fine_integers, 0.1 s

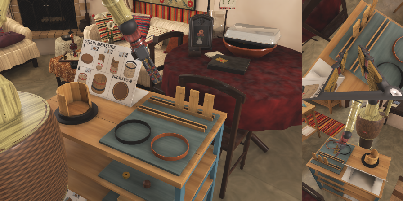R 728 -134 199, 27 -34 -90, -78 -63 0, 32. Base. Camera -274 -741 766, 72 46 -51, 53 -85 -1
72808,-13419,19905,26030,-12450,5981,3178,0,0,0

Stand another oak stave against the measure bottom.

74494,-16233,19925,24616,-14491,5637,3178,5,9,0
